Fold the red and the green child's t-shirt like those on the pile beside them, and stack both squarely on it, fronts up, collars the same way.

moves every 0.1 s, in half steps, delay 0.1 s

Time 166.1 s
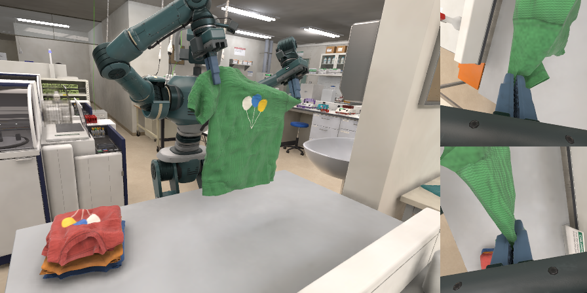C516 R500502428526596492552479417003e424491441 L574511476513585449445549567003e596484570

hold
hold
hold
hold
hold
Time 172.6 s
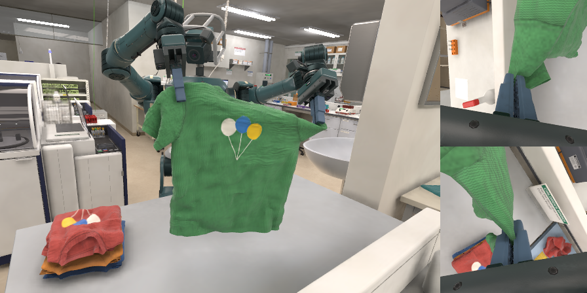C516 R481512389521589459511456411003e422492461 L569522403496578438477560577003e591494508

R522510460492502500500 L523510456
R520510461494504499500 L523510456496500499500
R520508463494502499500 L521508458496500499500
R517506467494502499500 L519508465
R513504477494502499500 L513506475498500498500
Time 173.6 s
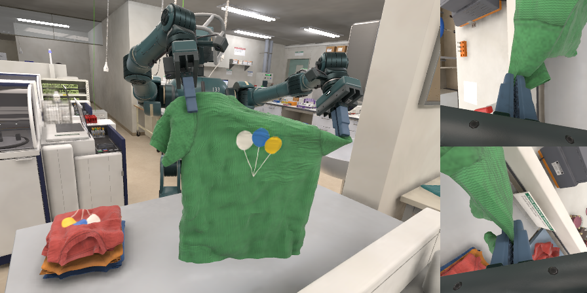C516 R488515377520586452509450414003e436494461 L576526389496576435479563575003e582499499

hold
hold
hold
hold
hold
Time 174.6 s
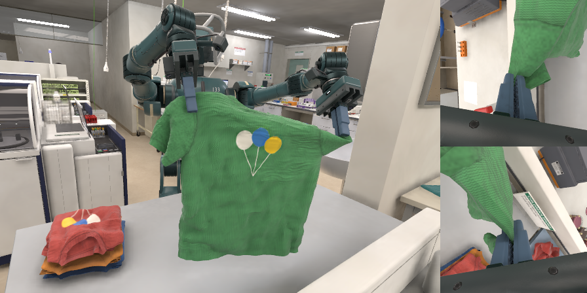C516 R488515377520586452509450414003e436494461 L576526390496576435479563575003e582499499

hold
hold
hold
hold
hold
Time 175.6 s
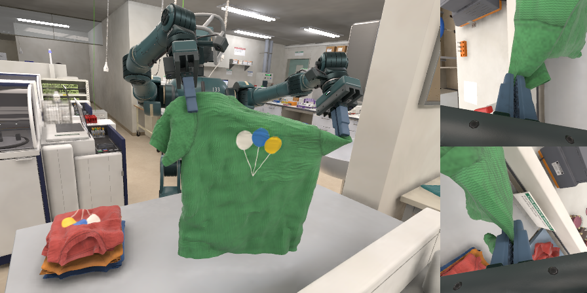C516 R488516378520586452509450414003e435495461 L575526390496576435479563575003e583499499

R495514522 L498514519502502498500
R494520530 L498518527
R494526536 L497522531502500500500
R494528538502500500500 L498526535502500502500
R493530541 L496530536504500501500
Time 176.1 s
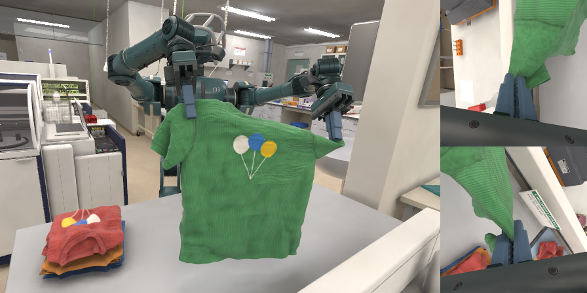C516 R487522386520585452509450414003e422496460 L575532398496577436479562576003e590500505

R493530541 L495530534
R492530539 L495528534504500499500
R494530538502500500500 L497528533
R494532538 L497530533e520498524
R494532538502500502500 L495530532502502500500e517498523
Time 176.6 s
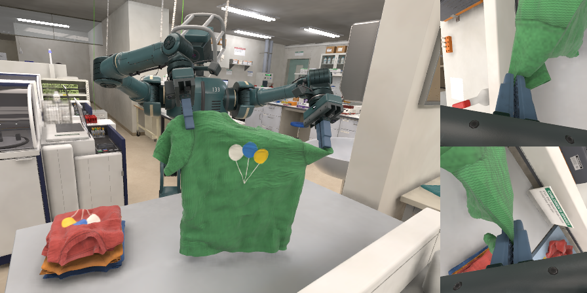C516 R485530397520586452509450414003e412499460 L573540407496578438480560577003e597501512

R494534536 L497528531504502501500e517506521
R494534536 L497530531
R494534536502500500500 L497532531
R494534536 L497532531502500500500
R494534536502500500500 L497530531504500499500
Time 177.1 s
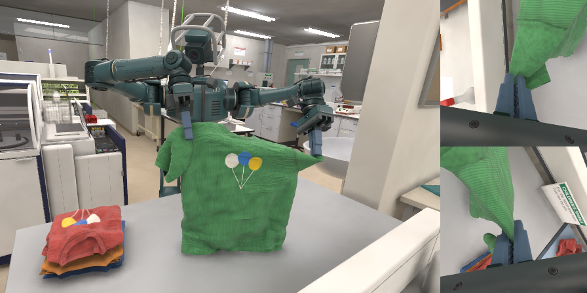C516 R484539406520586453509451413003e405502461 L572548415495580440480558579003e601503518

R493534534 L496530530
R493536534 L496530530502500500500
R494536536502500502500 L496532530502500500500
R494534536 L496530530504500499500
R495534534 L496530530
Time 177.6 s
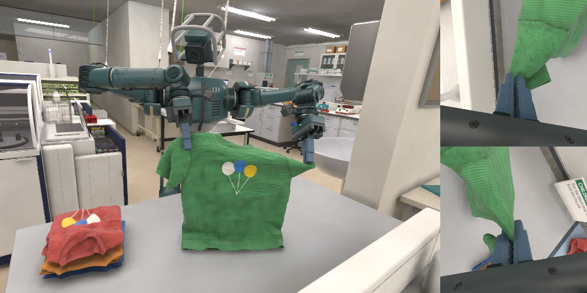C516 R483548415520587454509452413003e400506461 L571555423495581442480556580003e605506523

R493536534502500500500 L496532530504500501500
R494536536 L496532530
R495536534 L496532530
R495536534 L497532531502500500500
R493536534 L497530531504500499500
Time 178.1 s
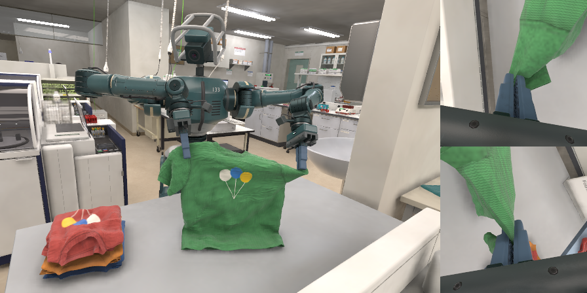C516 R481558425520587454509452413003e397509462 L570564432495582444480554581003e608509528

R493534534502500500500 L496530530e507506515
R493536534 L496532530502500500500e508504517
R496536536502500502500 L497532531502500502500
R496534536 L497532531504500501500
R494534536 L497532531
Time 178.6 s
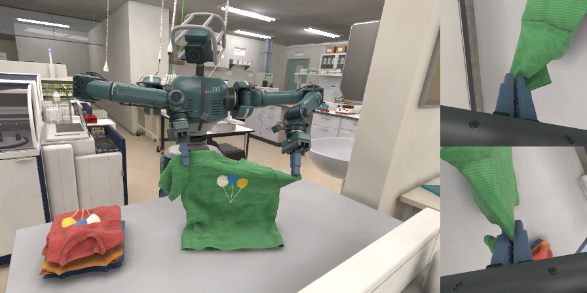C516 R480567433520587455509453412003e395513462 L569572439494584446479552583003e610511532

R493536534 L497532531
R493536534 L497532531502500500500
R493534534 L497532531
R493534534 L497532531502500500500
R493536534 L497532531502500500500
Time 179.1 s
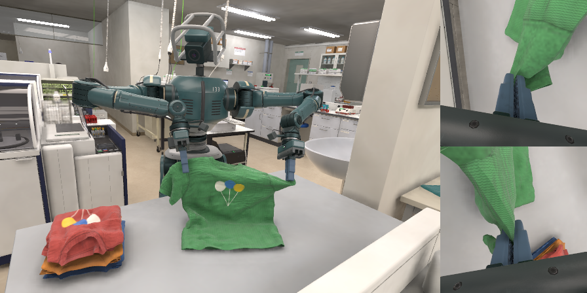C516 R479576442519587455509453412003e394518462 L568580448494584447479551583003e612515537

R495534534 L497532531504500499500
R493534534 L497532531
R493536534 L497534531
R493536534 L495534532502502500500
R495534534502500500500e506518499 L497532531
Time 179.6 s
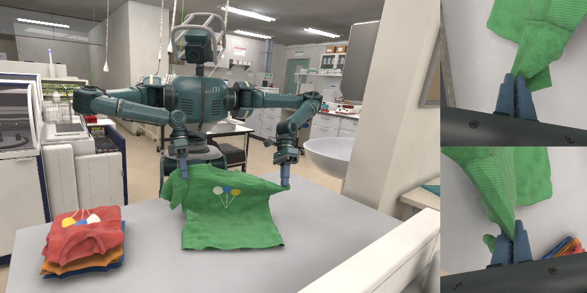C516 R477587452520587455509453412003e394524462 L567590457494586449480549585003e613518541

R495534534e506518499 L497532531502500502500
R493536534e506520499 L497532531
R494536536 L497532531502500500500e500506508
R493534534 L497534531504500499500
R493534534 L496532530
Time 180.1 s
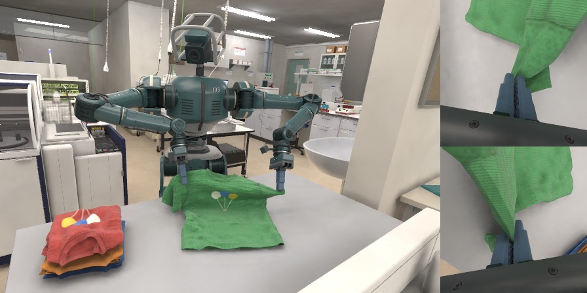C516 R476595460520587455509453412003e396530461 L566598465494586450480548585003e614521545

R493536534 L497534531
R495536534 L497532531502500500500
R495534534 L497532531
R493534534 L496532530502500500500e502518516
R493536534 L496532530
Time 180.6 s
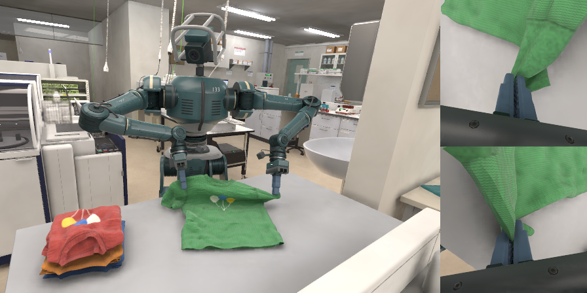C516 R475605470520587455509453412003e399538462 L565606473493587451480547586003e615525548

R493536534 L497532531
R495534532 L496530530
R494530530 L497528525
R496528526 L497524523
R496522519 L498518519
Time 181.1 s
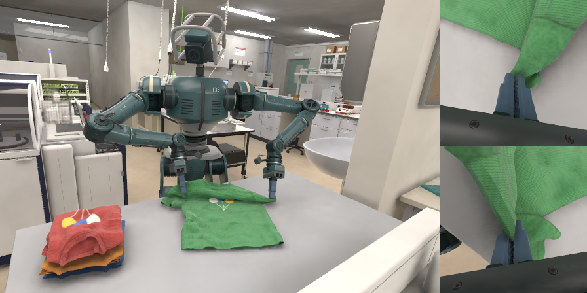C516 R474615478520587455509453412003e401547463 L563615481493587451480546586003e615528551

R497514513e508508500 L499514513e500512508
R497506507 L499508506
hold
hold
hold
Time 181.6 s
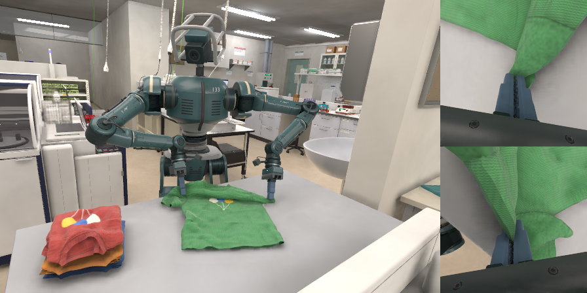C516 R473616480520587455509453412003e402548464 L563616482493587452480546586003e615530552

R500500500
hold
hold
hold
R498500500507500503515 L498498502504500499515
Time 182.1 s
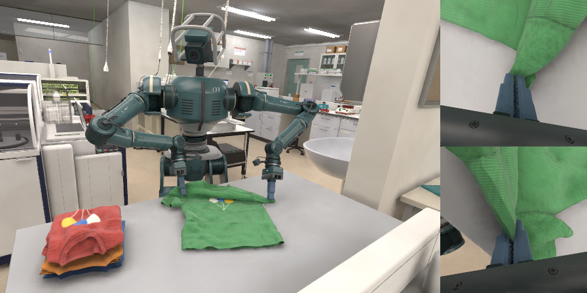C516 R473616480520587455509453412003e402548464 L563616482493587452480546586003e615530552

R498498502513500503519 L497496503508500500519
L494496501
hold
hold
hold
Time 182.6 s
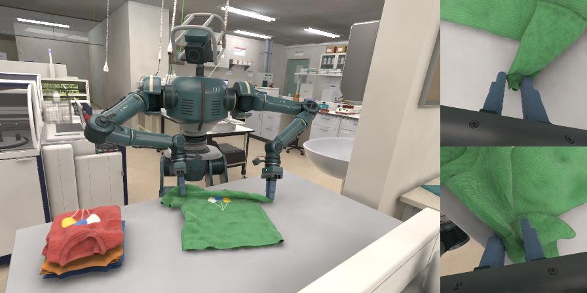C516 R473616480519590460510458410022e401547463 L563615482493589455480543588022e615529551

hold
hold
hold
hold
hold
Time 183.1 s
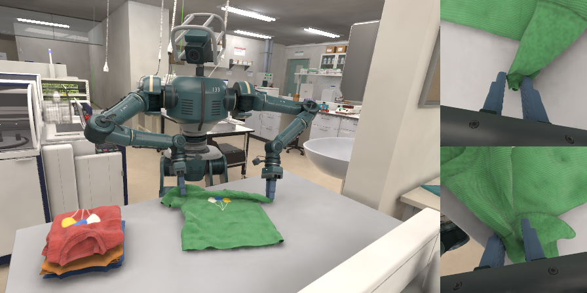C516 R473616480519590460510458410022e401547463 L563615482493589455480543588022e615529551

hold
hold
hold
hold
hold
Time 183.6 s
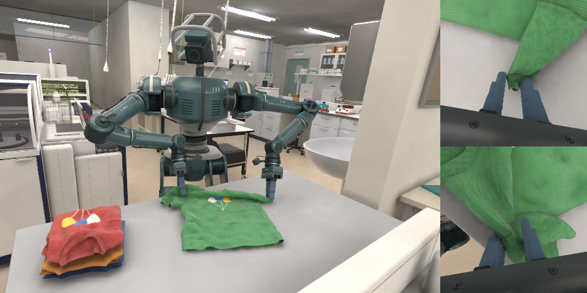C516 R473616480519590460510458410022e401547463 L563615482493589455480543588022e615529551

hold
hold
hold
hold
hold
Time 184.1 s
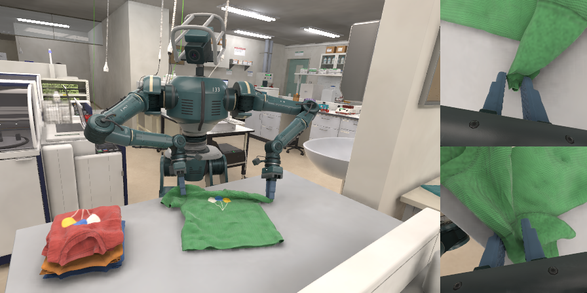C516 R473616480519590460510458410022e401547463 L563615482493589455480543588022e615529551

hold
hold
hold
hold
hold
